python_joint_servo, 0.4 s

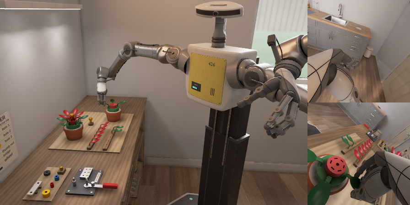R joints 35 92 -121 50 23 74 25, 298 -785 139, 5 -4 -100, 50 87 -1, 15, tips 15 32 136, 25 78 136, 6 48 125, -12 67 132. L joints 2 75 49 130 -113 100 -72, 457 450 548, 68 -37 -63, -37 -92 13, 104, tips 9 10 133, 25 -112 135, 6 -113 135, -11 -113 131. Torso joints 826. Base. Camera 986 729 785, -56 -74 -37, -80 60 2
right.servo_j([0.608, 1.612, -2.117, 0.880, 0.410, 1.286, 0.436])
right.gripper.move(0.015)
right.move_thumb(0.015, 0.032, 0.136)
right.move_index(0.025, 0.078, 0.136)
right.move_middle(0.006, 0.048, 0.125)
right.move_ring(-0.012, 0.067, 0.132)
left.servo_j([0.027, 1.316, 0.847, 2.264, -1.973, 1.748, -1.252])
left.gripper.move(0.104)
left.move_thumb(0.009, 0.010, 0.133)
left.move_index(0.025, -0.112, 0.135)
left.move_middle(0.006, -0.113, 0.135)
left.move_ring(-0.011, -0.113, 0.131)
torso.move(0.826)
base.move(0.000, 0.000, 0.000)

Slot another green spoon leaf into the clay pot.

right.gripper.move(0.018)
right.move_thumb(0.015, 0.028, 0.136)
right.move_index(0.025, 0.079, 0.136)
right.move_ring(-0.012, 0.069, 0.132)
